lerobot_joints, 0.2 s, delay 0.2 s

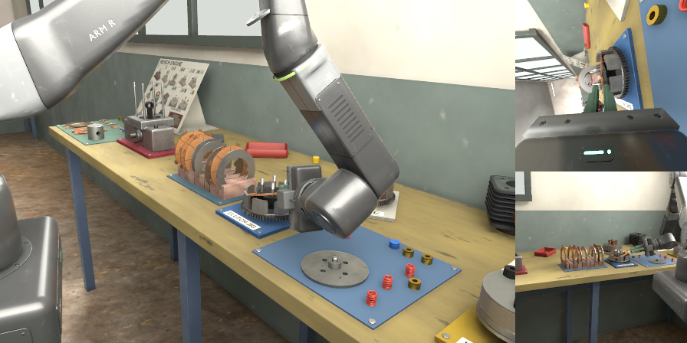R joints 12 66 77 77 80 -52, 573 96 74, 13 95 -27, -4 -27 -96, 8. Torso joints 472. Base. Camera 215 -562 360, 39 87 -31, 91 -41 2
{"j1.pos": 11.8, "j2.pos": 65.5, "j3.pos": 77.4, "j4.pos": 77.0, "j5.pos": 79.8, "j6.pos": -52.4, "grip.pos": 8, "t1.pos": 472.4, "forward.pos": 0.0, "left.pos": 0.0, "turn_left.pos": 0.0}

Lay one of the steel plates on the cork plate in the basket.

{"j1.pos": 8.6, "j2.pos": 59.6, "j3.pos": 79.7, "j4.pos": 72.5, "j5.pos": 72.0, "j6.pos": -46.6, "grip.pos": 8, "t1.pos": 472.5, "forward.pos": 0.0, "left.pos": 0.1, "turn_left.pos": 0.0}
